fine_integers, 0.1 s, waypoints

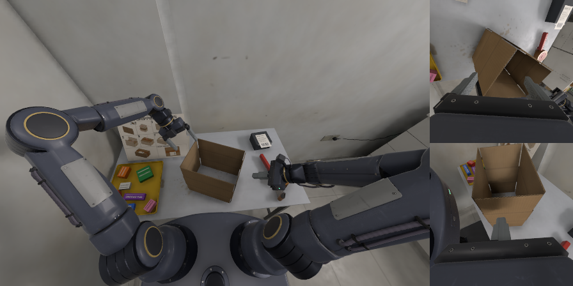R 311 -193 280, 28 69 -67, 93 -38 0, 0. L 474 123 320, -21 -45 -87, 12 -89 44, 105. Base. Camera 48 -4 867, 61 -2 -79, -4 -100 0
31067,-19327,28006,-20901,-14061,-9258,0,47444,12257,32039,26559,989,-3223,10512,0,0,0

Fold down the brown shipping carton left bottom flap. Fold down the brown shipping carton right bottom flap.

31063,-19345,28027,-20825,-14023,-9313,0,45645,10591,32972,28518,-1694,-1543,11000,-26,6,4
